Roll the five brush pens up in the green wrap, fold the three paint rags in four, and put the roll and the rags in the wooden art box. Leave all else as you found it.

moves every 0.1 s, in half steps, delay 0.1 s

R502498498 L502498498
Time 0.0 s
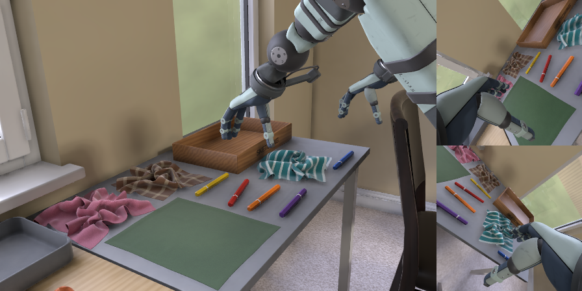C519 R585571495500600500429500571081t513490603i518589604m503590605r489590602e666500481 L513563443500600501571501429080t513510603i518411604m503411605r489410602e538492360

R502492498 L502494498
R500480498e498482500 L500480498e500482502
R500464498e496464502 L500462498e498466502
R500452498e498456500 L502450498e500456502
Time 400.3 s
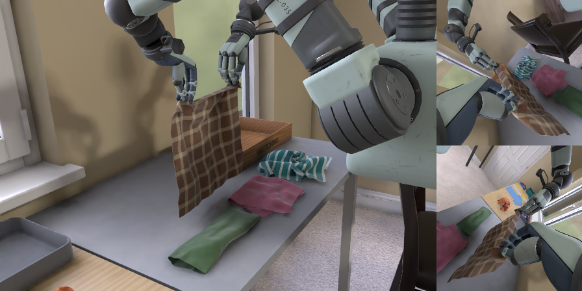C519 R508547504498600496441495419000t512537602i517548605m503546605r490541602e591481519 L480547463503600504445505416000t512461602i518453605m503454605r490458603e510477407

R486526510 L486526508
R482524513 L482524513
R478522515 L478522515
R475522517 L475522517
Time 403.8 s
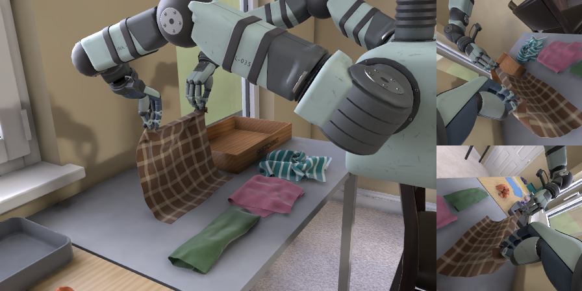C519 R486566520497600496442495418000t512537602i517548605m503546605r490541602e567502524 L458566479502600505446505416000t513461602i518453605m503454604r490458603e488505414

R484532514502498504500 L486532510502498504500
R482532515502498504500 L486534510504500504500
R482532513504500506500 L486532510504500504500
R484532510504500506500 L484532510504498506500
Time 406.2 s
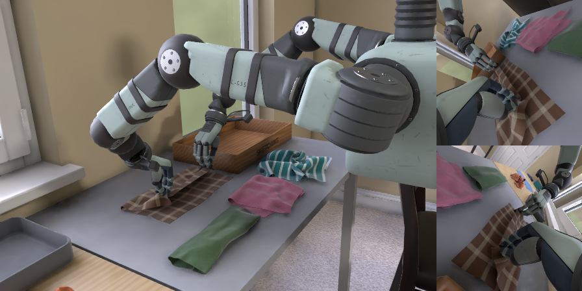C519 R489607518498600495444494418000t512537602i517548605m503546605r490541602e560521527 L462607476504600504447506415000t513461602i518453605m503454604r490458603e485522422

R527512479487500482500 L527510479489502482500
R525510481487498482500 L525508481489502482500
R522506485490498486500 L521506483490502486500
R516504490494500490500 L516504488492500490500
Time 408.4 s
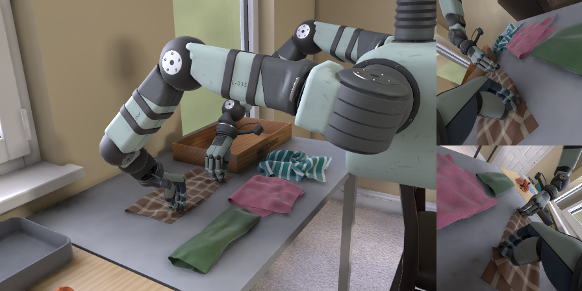C519 R497615512500600490445492417000t512537602i517548605m503546605r490541602e561524529 L470615471509600505447508416000t513461602i518453605m503454604r490458603e486523423

Rt501501500i500497499m500500499r500506501 L500498494500500502500t501501501i499503499m500499500r500495500
R506498502502500502500t500491502i500503500m500505500r500509500 L498498494t500510503i500497500m500495501r500494500
R506498504t500492502i499502500m501502500 L498498494502500502500i500499500m500497501r500494500
R504498504t500489501i500506500m501506500r500508500 L498500494t500513502i500495500m500495501r500493500
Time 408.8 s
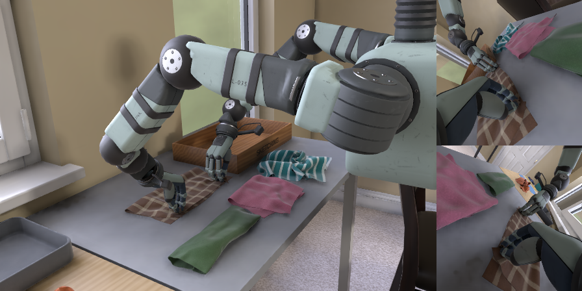C519 R497616513500600491445492417000t512535603i518548605m503548605r490546602e562523529 L470615470508600504447508416000t513464603i518451606m503452605r490454602e486523423

R504498502500500502500t500496500i500502500m500502500r500503500 L500500494502500502500t500504500i500499500m500499500r500497500
R506498502t500495500i500504500m500504500r500504500 L500498494t500504500i500496500m500497500r500495500
R506498502502500502500t500498500i500502500r500502500 L500496494500500502500t500499500i500499500m500499500r500499500
R504498502t500495500i500505500m500505500r500505500 L498498494500500502500t500503500i500496500m500496500r500495500
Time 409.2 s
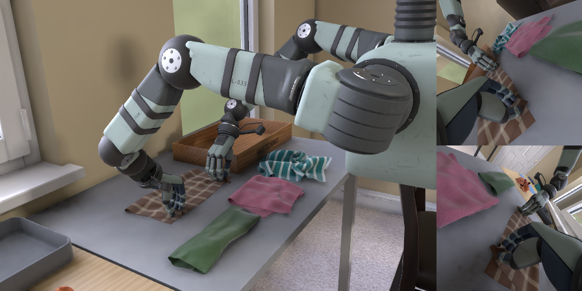C519 R498615514499600491445492417013t512526604i518552605m503552605r490552602e562523530 L469615469507600506447509416012t513473605i518448605m503449605r490449602e486522422

R504498504502500502500t500498500i500502500m500502500r500502500 L498500494502500502500t500501500i500499500m500499500r500499500
R504498504t500495500i500505500m500505500r500505500 L498500494t500504500i500496500m500496500r500496500
R506498504502502502500t500498500i500502500m500502500r500502500 L500498494t500501500i500499500m500499500r500499500
Rt500495500i500505500m500505500r500505500 L500498494500500502500t500504500i500497500m500496500r500496500
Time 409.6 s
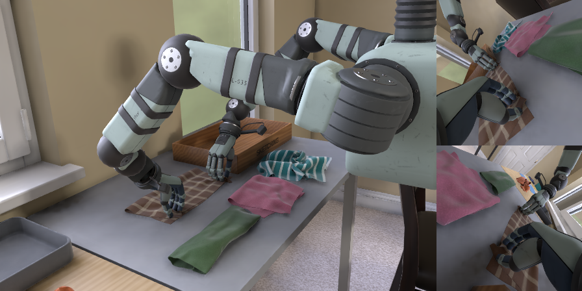C519 R499615515497600492445492417023t512522604i518557605m504557605r490557602e563522530 L468615468506600507446509416019t513476605i518445605m503445605r490445602e485522422

R506498502500500502500t500493500i500507500m500507500r500507500 L500498494t500507500i500494500m500494500r500494500
Rt500492500i500507500m500507500r500507500 L500498496502500502500t500510500i500491500m500491500r500491500
Rr500505500 Li500492500m500492500r500492500
hold
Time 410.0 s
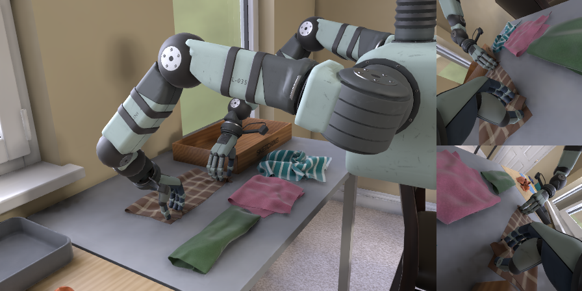C519 R499615516496600493444492417035t512516604i518563605m504563605r490564602e564522530 L468615468504600507446508416030t513482605i518439606m503439605r490439603e486522422

hold
R502480500502500500500 L502484498
R500462500 L502470496498500502500
R500454498502500500500 L500460494
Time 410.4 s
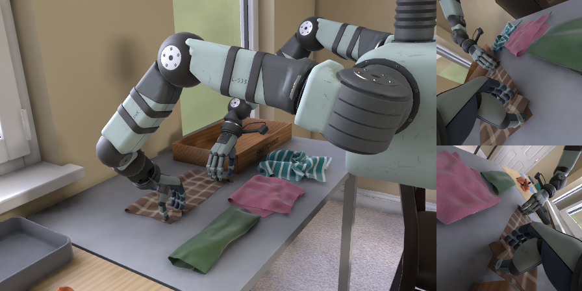C519 R499613516496600494444493417040t512513604i518565605m503565605r490566602e564519530 L467613468504600507446508416039t513486605i518434606m503434605r490434602e486519422

R500456496502500498500i500501500m500501500r500501500 L498456494498500502500
R494470494 L498458492498500500500
R488488490t500498500i500502500m500502500r500502500 L498462488498498500500
R476498485502500498500 L497464480e506478496
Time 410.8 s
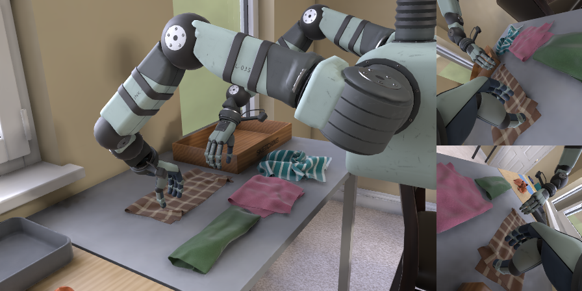C519 R499606516497600495444494417040t512513604i518566605m503566605r490566602e565514529 L467605466503600506446506416039t513486605i518434606m503434605r490434602e488513421

R465502475 L497464474500498500500
R457502467502498500500t501498500i500502500m500502500r500502500 L497466470500496500500
R451500461 L497468466500494500500
R449500460t500498500i500502500m500502500r500502500 L497468464
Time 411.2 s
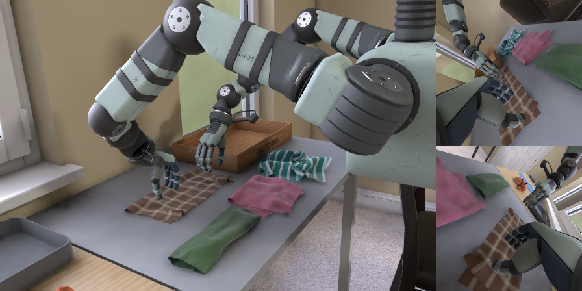C519 R491606511498600496445495417044t512511604i518567605m503568605r490568602e560517525 L466598461503600505449506414039t513486605i518434606m503434605r490434602e490507419

R449500460 L497470464498496500500
R453502461500498500500t500498500i500502500m500502500r500502500 L497474466498494500500
R457500465i500501500m500501500r500501500 L499478470
R467500473t500498500i500502500m500502500r500502500 L499484478500498500500
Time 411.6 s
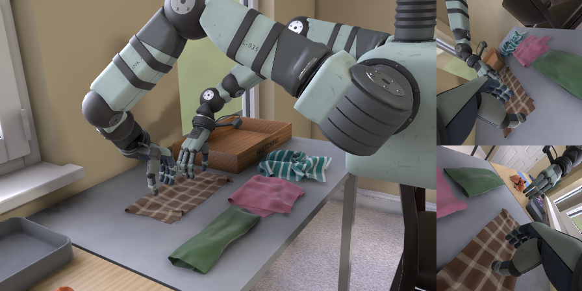C519 R480606502498600496445496416048t513509604i518569605m503570605r489570602e552522519 L465592454502600505452505412039t513486605i518434606m503434605r490434602e491501416

R477500481 L500490484500498500500
R490500490 L502494492
hold
hold
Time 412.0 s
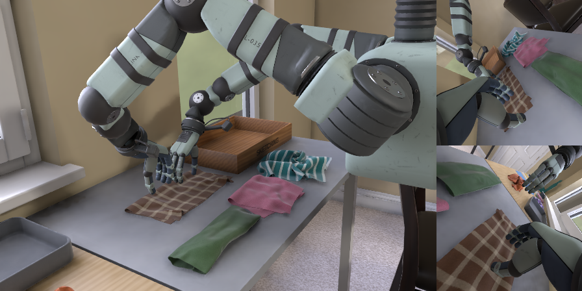C519 R474607498499600496446496416051t512508604i518571605m503571605r489572602e549525515 L464589450502600505453505412039t513486605i518434606m503434605r490434602e491499414

hold
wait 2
R500502498502498500500
R498506496
R496510494500498500500
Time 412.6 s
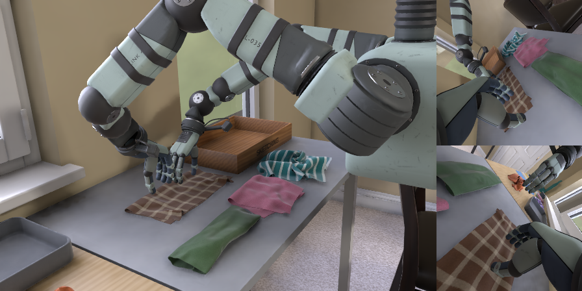C519 R474607497498600497446496416051t512507604i518571605m503571605r489572602e548526515 L464589450502600505453505412039t513486605i518434606m503434605r490434602e491499414

R496514492
R496516492500498500500
R496514494
R500514496
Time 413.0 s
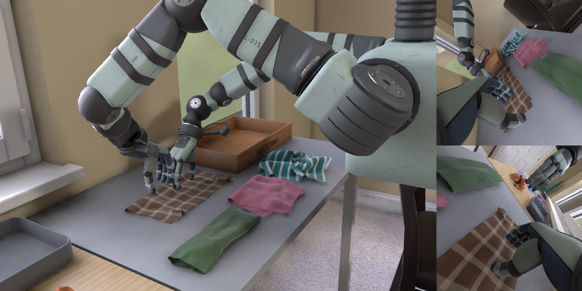C519 R473610496499600496447496415051t512507604i518571605m503571605r489572602e547529513 L464589450502600505453505412039t513486605i518434606m503434605r490434602e491499414

R502514500
R502514500
R504514498
R504512500
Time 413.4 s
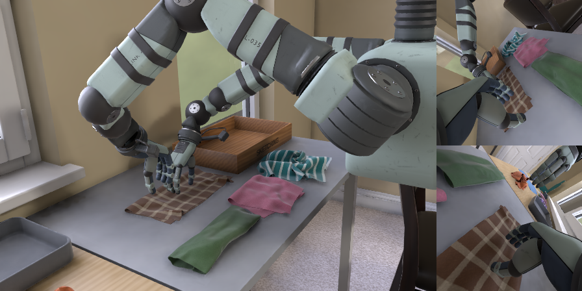C519 R472614496499600496447496415051t512507604i518571605m503571605r489572602e546533513 L464589450502600505453505412039t513486605i518434606m503434605r490434602e491499414

R502508500
hold
hold
hold
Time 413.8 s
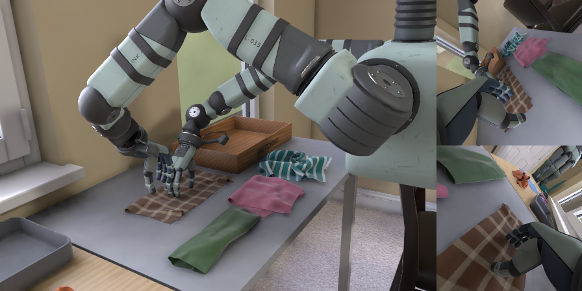C519 R472616496499600496447496415051t512507604i518571605m503571605r489572602e546534512 L464589450502600505453505412039t513486605i518434606m503434605r490434602e491499414

R504500500
R504504500
R504508500
R502508498
R502508498
